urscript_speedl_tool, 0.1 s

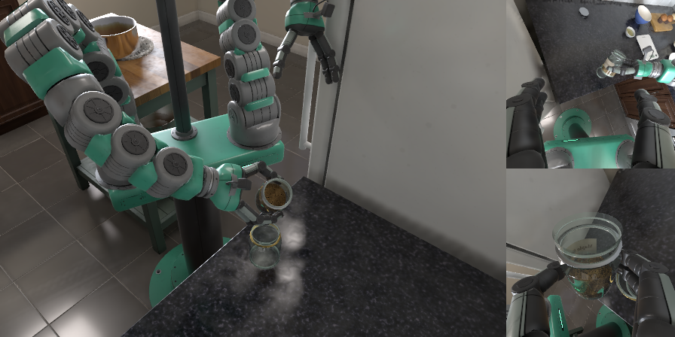R 45 595 587, 84 49 22, -11 56 -82, 57, tips 0 -38 145, 12 34 146, -12 38 146. L 115 417 786, 3 77 -63, -86 -30 -41, 126, tips 0 75 145, 12 -74 147, -12 -74 147. Camera 1663, 0 66 75, 100 0 0

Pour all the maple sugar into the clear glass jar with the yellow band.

speedl(in_tool([-0.113, -0.053, -0.020, 0.22, -0.20, 0.60]), a=5) # right
rq_move(170) # right
set_thumb([0.000, 0.000, 0.000]) # right
set_index([0.000, 0.000, 0.000]) # right
set_middle([0.000, 0.000, 0.000]) # right
speedl(in_tool([0.000, 0.000, 0.000, 0.00, 0.00, 0.00]), a=5) # left
rq_move(0) # left
set_thumb([0.000, 0.000, 0.000]) # left
set_index([0.000, 0.000, 0.000]) # left
set_middle([0.000, 0.000, 0.000]) # left
